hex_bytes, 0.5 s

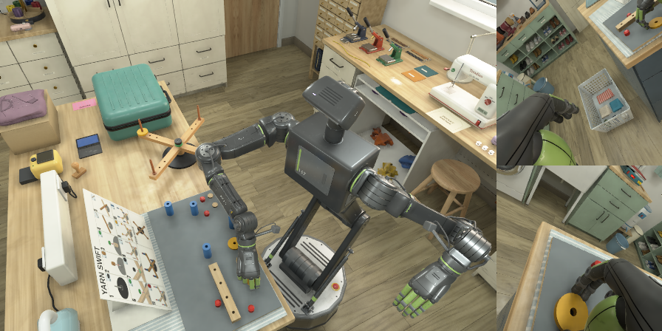R 18 1126 524, 0 100 0, 11 0 -99, 45, tips 14 14 125, 24 75 126, 6 73 126, -10 40 66, -21 39 59. L 472 944 394, 0 100 0, 86 0 52, 96, tips 15 12 123, 21 -106 124, 4 -106 125, -13 -107 122, -28 -104 102. Base. Camera 1150, 0 72 69, 100 0 0

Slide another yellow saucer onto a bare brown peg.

7D87EC73B800800800AFB80080C7F47FC80A7F68017E77F78058007E17FD8007DA7FC7FC802800800800000800800800800800800800800800800800800800800800800800800
